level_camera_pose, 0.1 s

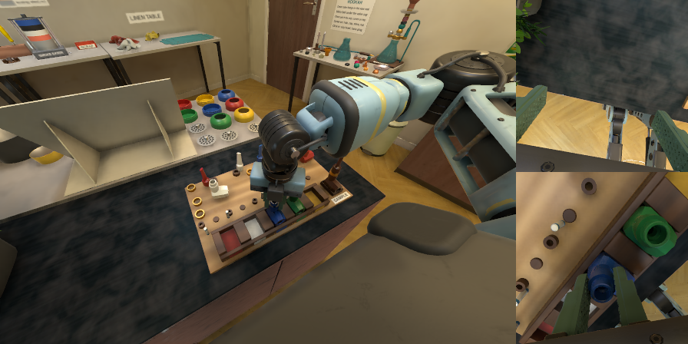R 41 384 237, 0 100 0, 98 0 -18, 25. L -376 206 40, 0 100 0, 88 0 48, 110. Base. Head -29 48. Camera 467, 0 74 67, 100 0 0
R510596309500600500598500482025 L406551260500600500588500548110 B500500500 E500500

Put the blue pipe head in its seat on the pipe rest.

R510596309500600500598500482035
